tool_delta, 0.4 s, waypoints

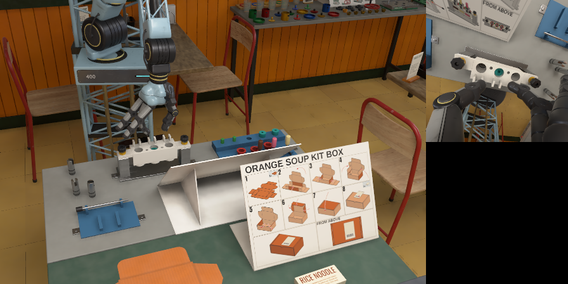R -171 811 1313, -8 100 -5, -83 -9 -55, 45, tips 0 -35 176, 30 124 157, 0 33 178, -30 122 159. Base. Camera 1786, 2 55 83, 100 -3 0

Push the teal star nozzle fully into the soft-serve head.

R492500500499507465499t500500500i500500500m500500500r500503497 B500500500
